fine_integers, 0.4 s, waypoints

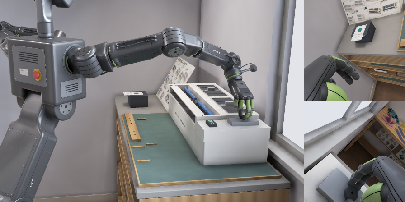R 420 -679 198, 0 0 -100, -57 -82 0, 20, tips 13 30 124, 23 64 125, 6 65 125, -10 43 56, -22 41 51. L 409 249 250, 1 1 -100, -100 1 -1, 47, tips 15 -16 125, 24 -78 126, 6 -78 126, -10 -40 66, -21 -39 59. Base. Camera -948 -1238 639, 78 57 -26, 59 -80 1
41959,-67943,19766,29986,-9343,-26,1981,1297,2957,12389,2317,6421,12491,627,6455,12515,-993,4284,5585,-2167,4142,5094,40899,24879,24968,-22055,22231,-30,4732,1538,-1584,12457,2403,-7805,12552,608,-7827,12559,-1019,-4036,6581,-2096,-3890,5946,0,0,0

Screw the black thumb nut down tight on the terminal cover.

41832,-68089,19932,31014,-4613,-67,2498,1290,2622,12398,2331,6787,12519,627,6808,12525,-1007,4313,5570,-2128,4142,5089,41000,24931,24900,-22066,22241,-38,4725,1534,-1543,12455,2402,-7865,12552,604,-7900,12567,-1034,-4054,6570,-2058,-3887,5939,-10,-4,-2
